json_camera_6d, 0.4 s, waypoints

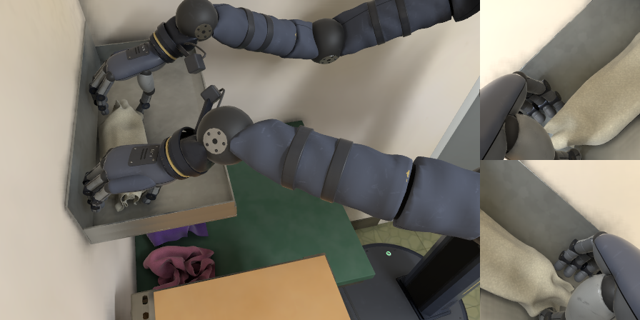R -227 -101 701, -32 68 66, -90 -1 -43, 49, tips 15 15 124, 21 79 125, 4 79 125, -12 80 122, -28 82 109. L -180 52 573, -34 60 72, 94 23 24, 48, tips 15 -15 125, 21 -78 125, 4 -79 125, -13 -79 121, -28 -81 110. Camera 818, -1 -64 -76
{"right": {"position": [-0.227, -0.101, 0.701], "rotation": [0.289, 0.732, -0.617, -0.903, -0.006, -0.430], "gripper": 0.049, "thumb": [0.015, 0.015, 0.124], "index": [0.021, 0.079, 0.125], "middle": [0.004, 0.079, 0.125], "ring": [-0.012, 0.080, 0.122], "little": [-0.028, 0.082, 0.109]}, "left": {"position": [-0.180, 0.052, 0.573], "rotation": [0.021, -0.762, 0.648, 0.941, 0.233, 0.244], "gripper": 0.048, "thumb": [0.015, -0.015, 0.125], "index": [0.021, -0.078, 0.125], "middle": [0.004, -0.079, 0.125], "ring": [-0.013, -0.079, 0.121], "little": [-0.028, -0.081, 0.110]}}

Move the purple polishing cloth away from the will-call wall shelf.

{"right": {"position": [-0.226, -0.103, 0.701], "rotation": [0.280, 0.735, -0.618, -0.913, 0.003, -0.409], "gripper": 0.061, "thumb": [0.015, 0.009, 0.124], "index": [0.021, 0.085, 0.125], "middle": [0.004, 0.085, 0.125], "ring": [-0.013, 0.086, 0.122], "little": [-0.028, 0.087, 0.109]}, "left": {"position": [-0.178, 0.052, 0.571], "rotation": [0.007, -0.763, 0.646, 0.952, 0.203, 0.230], "gripper": 0.061, "thumb": [0.015, -0.009, 0.125], "index": [0.021, -0.084, 0.125], "middle": [0.004, -0.085, 0.125], "ring": [-0.013, -0.085, 0.121], "little": [-0.027, -0.087, 0.110]}}
